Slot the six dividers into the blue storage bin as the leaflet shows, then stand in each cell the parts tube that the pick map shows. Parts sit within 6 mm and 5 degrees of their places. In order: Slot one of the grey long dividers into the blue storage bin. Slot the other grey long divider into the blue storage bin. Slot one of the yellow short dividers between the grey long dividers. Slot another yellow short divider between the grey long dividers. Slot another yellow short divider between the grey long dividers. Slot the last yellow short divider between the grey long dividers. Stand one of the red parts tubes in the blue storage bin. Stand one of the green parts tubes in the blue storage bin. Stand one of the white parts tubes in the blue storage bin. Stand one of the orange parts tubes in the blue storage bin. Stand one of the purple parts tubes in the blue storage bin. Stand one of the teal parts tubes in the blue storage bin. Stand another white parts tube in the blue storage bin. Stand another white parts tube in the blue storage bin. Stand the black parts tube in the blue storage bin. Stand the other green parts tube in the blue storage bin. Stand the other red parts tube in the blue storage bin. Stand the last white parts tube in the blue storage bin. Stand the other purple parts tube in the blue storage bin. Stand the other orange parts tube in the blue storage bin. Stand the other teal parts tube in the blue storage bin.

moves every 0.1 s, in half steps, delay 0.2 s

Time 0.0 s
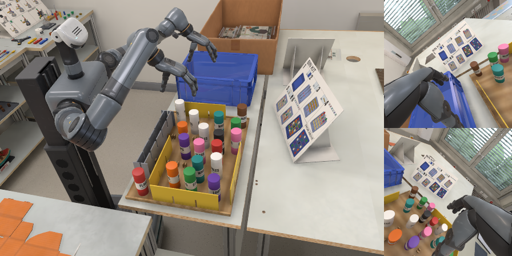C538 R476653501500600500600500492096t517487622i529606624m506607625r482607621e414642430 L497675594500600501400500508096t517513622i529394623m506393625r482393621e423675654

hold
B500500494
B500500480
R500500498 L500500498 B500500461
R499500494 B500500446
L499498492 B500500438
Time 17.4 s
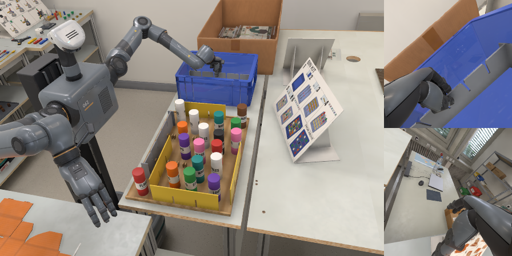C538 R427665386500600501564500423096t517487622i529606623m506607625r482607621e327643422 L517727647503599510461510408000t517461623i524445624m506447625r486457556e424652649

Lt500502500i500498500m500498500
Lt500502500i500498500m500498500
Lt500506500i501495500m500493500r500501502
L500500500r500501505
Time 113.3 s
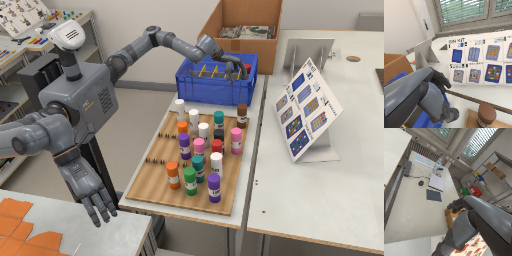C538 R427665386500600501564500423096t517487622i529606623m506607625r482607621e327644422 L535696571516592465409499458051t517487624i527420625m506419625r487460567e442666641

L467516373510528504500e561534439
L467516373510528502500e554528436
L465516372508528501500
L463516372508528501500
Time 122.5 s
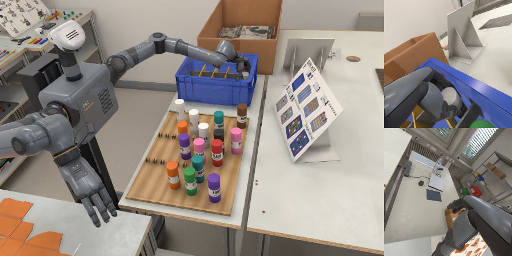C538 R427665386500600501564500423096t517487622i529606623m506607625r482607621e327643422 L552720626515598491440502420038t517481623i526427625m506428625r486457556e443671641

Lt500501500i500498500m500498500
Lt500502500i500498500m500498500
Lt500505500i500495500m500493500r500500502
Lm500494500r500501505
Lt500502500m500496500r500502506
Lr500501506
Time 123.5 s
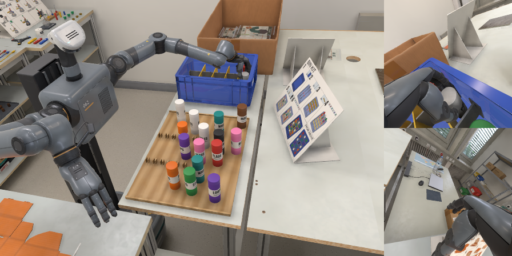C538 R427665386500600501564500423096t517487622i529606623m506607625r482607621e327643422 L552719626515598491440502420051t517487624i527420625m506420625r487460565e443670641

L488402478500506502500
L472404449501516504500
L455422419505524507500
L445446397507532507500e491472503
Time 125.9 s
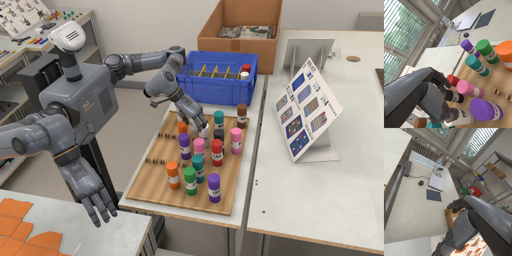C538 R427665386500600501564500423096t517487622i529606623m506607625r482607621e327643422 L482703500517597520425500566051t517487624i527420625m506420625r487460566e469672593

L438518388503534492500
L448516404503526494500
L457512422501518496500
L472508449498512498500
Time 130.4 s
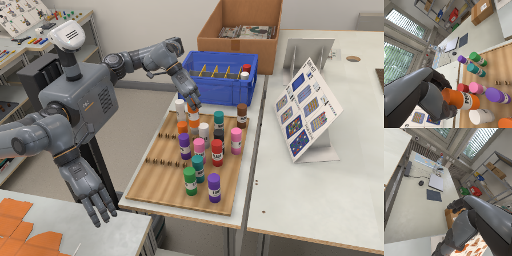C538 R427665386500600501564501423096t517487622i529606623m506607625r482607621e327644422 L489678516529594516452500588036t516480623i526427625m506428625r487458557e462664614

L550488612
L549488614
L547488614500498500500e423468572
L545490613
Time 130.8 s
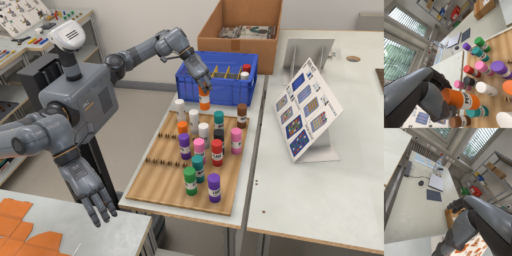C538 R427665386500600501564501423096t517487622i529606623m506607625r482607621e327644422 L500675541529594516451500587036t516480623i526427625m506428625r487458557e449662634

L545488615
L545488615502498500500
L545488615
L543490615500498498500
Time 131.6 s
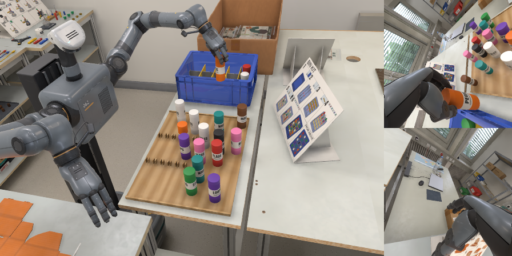C538 R426665386500600501564500423096t517487622i529606623m506607625r482607621e327644422 L520671591528594518450499587036t516480623i526427625m506428625r487458557e421644647

L539496616
L537498616502498498500
L537502616
L537506616
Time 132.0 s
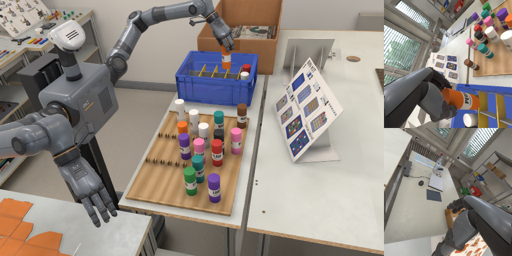C538 R427665386500600501564500423096t517487622i529606623m506607625r482607621e327644422 L529670616528594519449498586036t516480623i526427625m506428625r487458557e421644647

L537510616
L537520616502498500500
L532542599
L523570569e524522492
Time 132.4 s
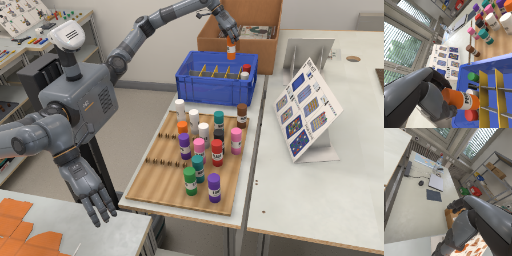C538 R427665386500600501564500423096t517487622i529606623m506607625r482607621e327644422 L537673642528594519448498586036t516480623i526427625m506428625r487458557e431653646

L513582541
L505572517
L500552502t503480496r500499499
L498528500
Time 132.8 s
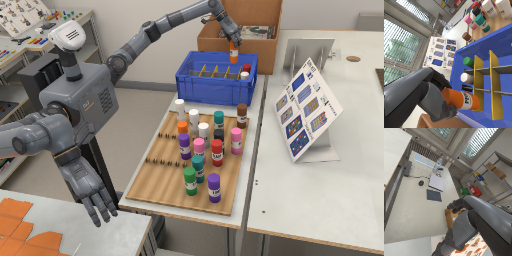C538 R427665386500600501564500423096t517487622i529606623m506607625r482607621e328644422 L541689652528594519448498586036t516480623i526427625m506428625r487458557e434657645

L500510500
hold
L500500498
hold
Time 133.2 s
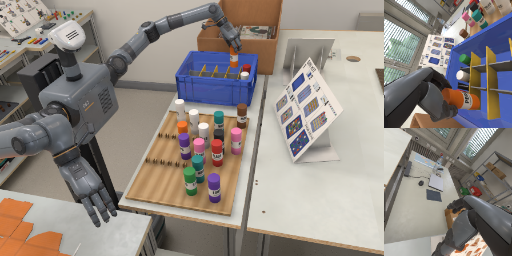C538 R427665386500600501564500423096t517487622i529606623m506607625r482607621e328644422 L541693652528594520448498586036t517481623i526427625m506428625r486457556e433657646

hold
hold
L498522502498500500500
L496546501496500499500
L496564499496500499500
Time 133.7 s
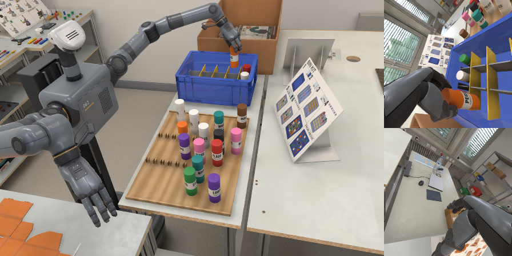C538 R427665386500600501564500423096t517487622i529606623m506607625r482607621e328644422 L541694652528594519448498586036t517481623i526427625m506428625r486457556e432657646

L498574500
L498578500
L500576500
L500564498
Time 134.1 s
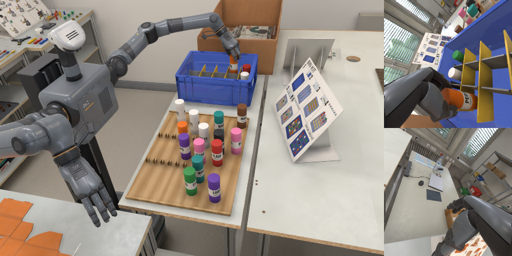C538 R427665386500600501564500423096t517487622i529606623m506607625r482607621e328644422 L540710652528594517448500586036t517481623i526427625m506428625r486457556e431660647

L500546500
L498524500
hold
hold
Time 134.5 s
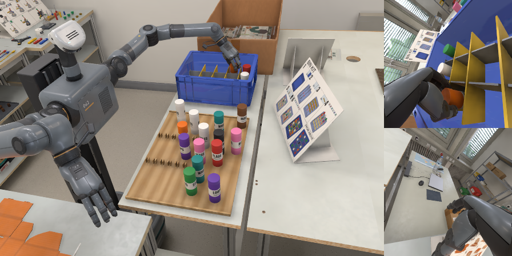C538 R427665386500600501564500423096t517487622i529606623m506607625r482607621e328644422 L540721652528594517448500586036t517481623i526427625m506428625r486457556e431663648

L500500500
Lt500485497i499508498m500507498
Lt500495499i500503499m500502499
Lt500501500i500499500m500499500
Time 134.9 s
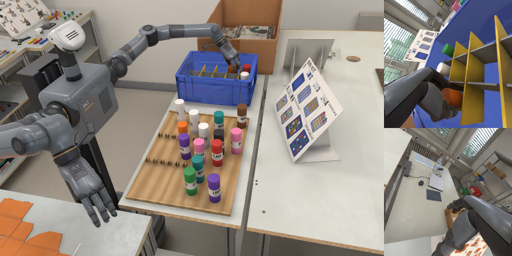C538 R427665386500600501564500423096t517487622i529606623m506607625r482607621e328644422 L540721652528594517448500586037t517481623i526427625m506428625r486457556e431663648

Li500499500m500499500
Lt501501500i500498500m500498500
Lt500502500i500498500m500498500
Lt500505500i501494500m500494500r500501502
Lt500507500i501493500m500493500r500501505
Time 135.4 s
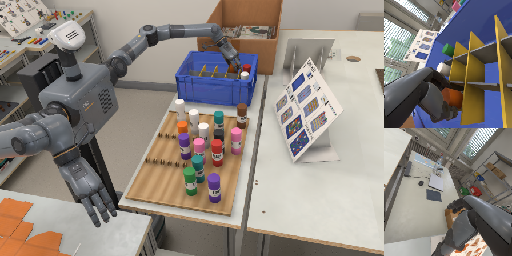C538 R427665386500600501564500423096t517487622i529606623m506607625r482607621e328644422 L540721652528594517448500586042t517483624i526425625m506425625r486457556e431663648

Lt500504500r500501505
Li500498500r500501505
L500496500r500501505
L500476500r500501504
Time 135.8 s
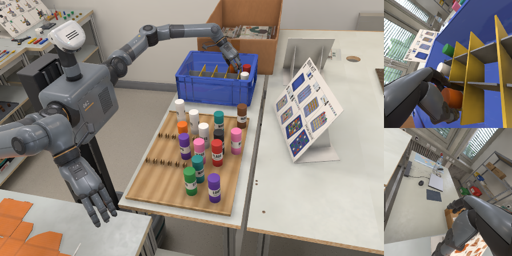C538 R427665386500600501564500423096t517487622i529606623m506607625r482607621e328644422 L540721652528594517448500586054t517489624i527418625m506418625r487458561e431663648

L498450498r500501503
L494424485498500500500
L492406466498498502500
L488418429497494504500
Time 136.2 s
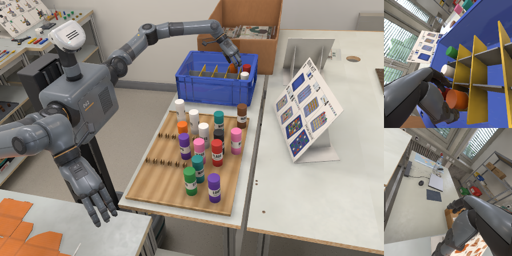C538 R427665386500600501564500423096t517487622i529606623m506607625r482607621e328644422 L540711651528594517448501586054t517489624i527418625m506418625r487460566e430659648

L484442394497492506500
L481466375495492507500
L481480373495490507500
L480490371495488507500
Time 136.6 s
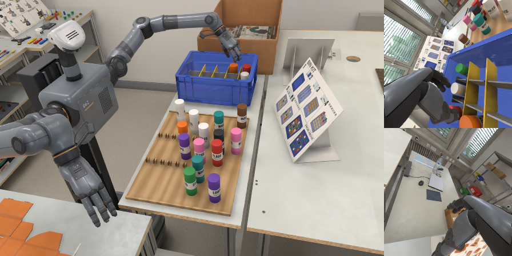C538 R427665386500600501564500423096t517487622i529606623m506607625r482607621e328644422 L536698634525595517444500583054t517489624i527418625m506418625r487460566e426652648

L480496371492488509500
L480502371492488509500
L480506369492488509500
L480508369490488509500e540538493
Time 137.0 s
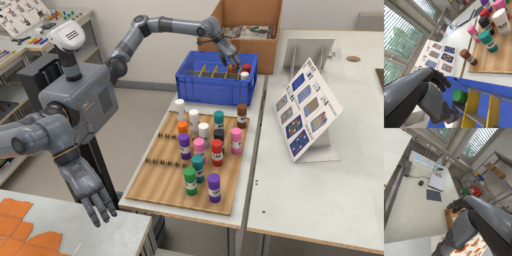C538 R426665386500600501564500423096t517487622i529606623m506607625r482607621e328644422 L531696602517597515436500577054t517489624i527418625m506418625r487460566e426651647

L480510371490488509500e547542486
L480512371493486507500
L480514369493486507500
L480512371493488507500
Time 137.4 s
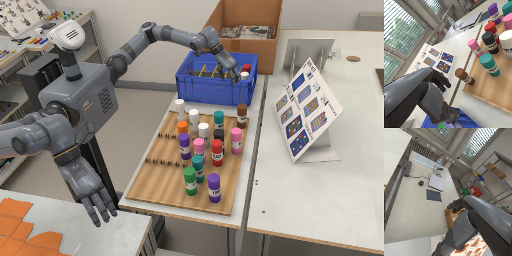C538 R427665386500600501564500423096t517487622i529606623m506607625r482607621e327643422 L526698574510599510429500570054t517489624i527418625m506418625r487460566e437661644

L478512370493488507500
L478512368491488507500
L480512371491488507500
L479512373493486507500e559526419
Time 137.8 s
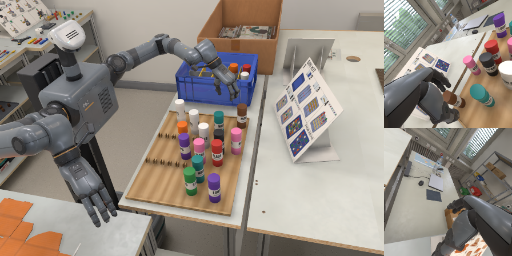C538 R427665386500600501564500423096t517487622i529606623m506607625r482607621e327643422 L521700545504600505423500563054t517489624i527418625m506418625r487460566e451673632

L478512370493486507500
L478512370491488505500
L477512372491488505500
L477512372491488505500
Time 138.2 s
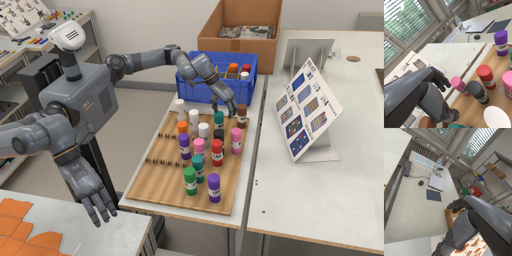C538 R427665386500600501564500423096t517487622i529606623m506607625r482607621e328644422 L516703517499600499417500555054t517489624i527418625m506418625r487460566e463678612

L477510372489488504500
L477510372489488502500e516502395
L477512372491488503500
L477512372491488503500
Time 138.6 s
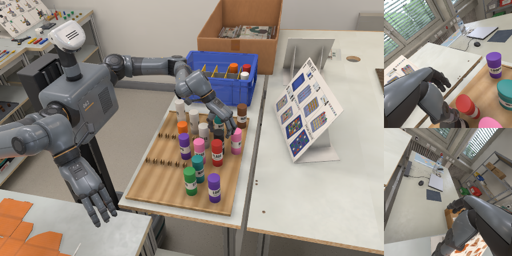C538 R427665386500600501564500423096t517487622i529606623m506607625r482607621e328644422 L510705489495600492412500547054t517489624i527418625m506418625r487460566e468681589

L477512374491490503500
L480510379491492503500
L482508389492492501500
L486506416494494499500
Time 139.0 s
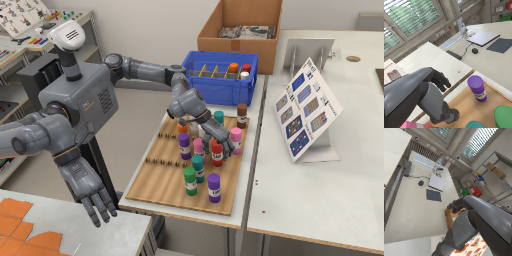C538 R427665386500600501564500423096t517487622i529606623m506607625r482607621e327644422 L505707461493599487408499540054t517489624i527418625m506418625r487460566e466680564

L491504444e480486450
L497502471496498499500
L500502490
L502500498
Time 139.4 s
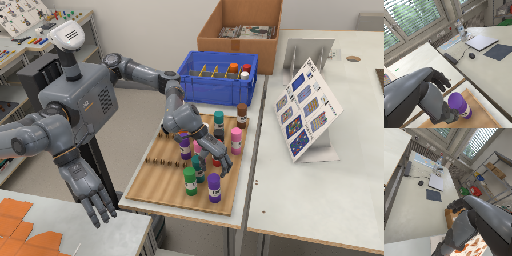C538 R426665386500600501564500423096t517487622i529606623m506607625r482607621e327644422 L502709447494599485407500538054t517489624i527418625m506418625r487460566e462678552

hold
hold
hold
L500520502
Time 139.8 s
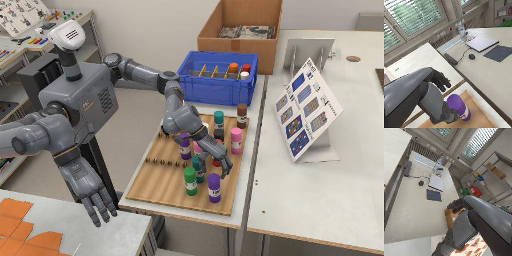C538 R427665386500600501564500423096t517487622i529606623m506607625r482607621e327643422 L503709446494598483407500537054t517489624i527418625m506418625r487460566e461678551

L500540502
L500546500
L500540500
L500524500
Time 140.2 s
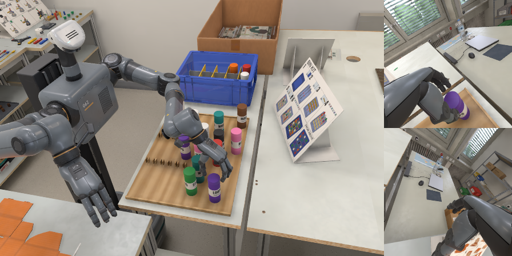C538 R427665386500600501564500423096t517487622i529606623m506607625r482607621e327643422 L503715446494598483407500537054t517489624i527418625m506418625r487460566e461681552

hold
L500500502
hold
Lt500497500i500503500m500503500
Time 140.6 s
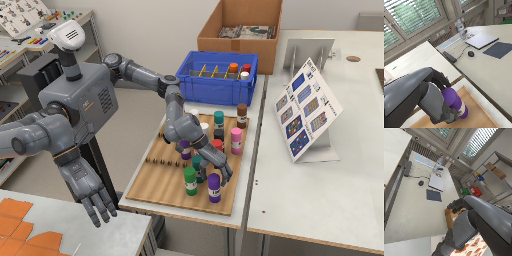C538 R427665386500600501564500423096t517487622i529606623m506607625r482607621e327643422 L502718446494598483407500537054t517489624i527418625m506418625r487460566e461683552

Lt500495500i500505500m500505500
Lt500495500i500505500m500505500
Lt500496500i500505500m500505500
Lt500496500i500505500m500505500
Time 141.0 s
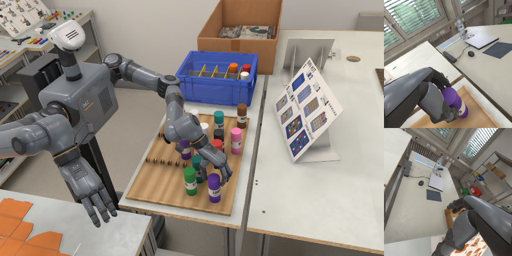C538 R427665386500600501564500423096t517487622i529606623m506607625r482607621e327643422 L503718446494598483407500537048t517486624i526422625m506422625r487460566e461683552

Lt500496500i500505500m500505500
Lt500501500i500505500m500505500
Lt500499500i500501500m500501500
Lt500491499i500503500m500503499r500500499
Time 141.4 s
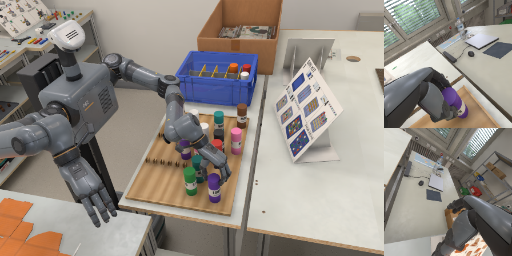C538 R427665386500600501564500423096t517487622i529606623m506607625r482607621e327643422 L503718446494598483407500537040t517483624i526426625m506427625r487460566e461683552

Lt501482497i500505499m500505498r500500497
L500496500t501479496i499509498m500509497
L500476500r500500497
L500450502t502480496i499512498m500511497r500500497
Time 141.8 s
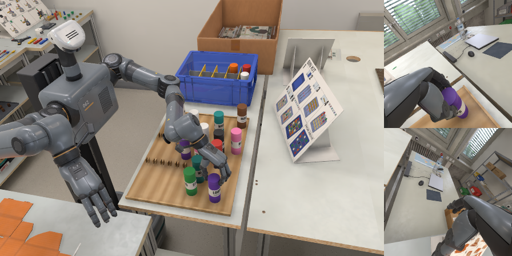C538 R427665386500600501564500423096t517487622i529606623m506607625r482607621e327643422 L503718446494598483407500537037t517481623i526427625m506428625r487460564e461683552

L501420508r500500497
L501398518500498500500i499511498r500500497e511448508
L503394541500496500500
L507402566502492502500r500499497
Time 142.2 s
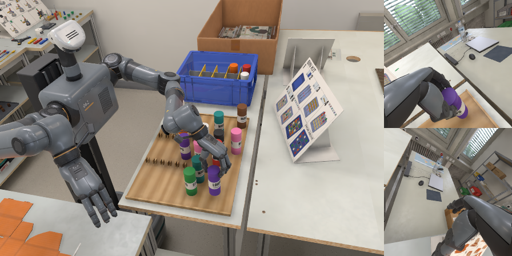C538 R427665386500600501564501423096t517487622i529606623m506607625r482607621e328644422 L503703448494598483407501536036t516481624i526428625m506429625r487460560e462676552

L513422590502488502500
L516442606500486500500
L517464616500484502500r500499499
L518478621502484502500
